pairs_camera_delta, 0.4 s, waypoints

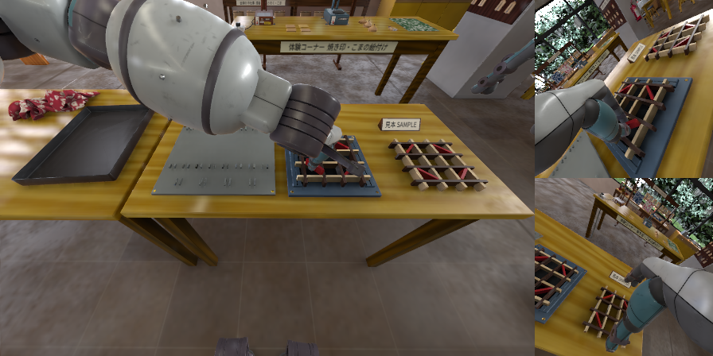R 465 -143 340, 0 61 79, 4 -79 61, 119, tips 21 -14 152, 30 130 154, 6 130 155. L 133 -43 499, -2 49 87, -57 71 -42, 0, tips 21 -48 153, 24 -69 155, 9 -56 79. Base. Head 3 52. Camera 421, 0 -61 -79

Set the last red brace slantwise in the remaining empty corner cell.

R: position x=+0 y=+0 z=+0 thumb thumb_x=+0 thumb_y=+0 thumb_z=+0 index index_x=+0 index_y=+0 index_z=+0 middle middle_x=+0 middle_y=+0 middle_z=+0 | L: position x=-1 y=+5 z=+7 rotation rx=-3.3 ry=+2.6 rz=-2.0 thumb thumb_x=+4 thumb_y=-19 thumb_z=-6 index index_x=+3 index_y=+19 index_z=-8 middle middle_x=+0 middle_y=+0 middle_z=+0 | base forward=+0 left=+0 turn_left=+0.0
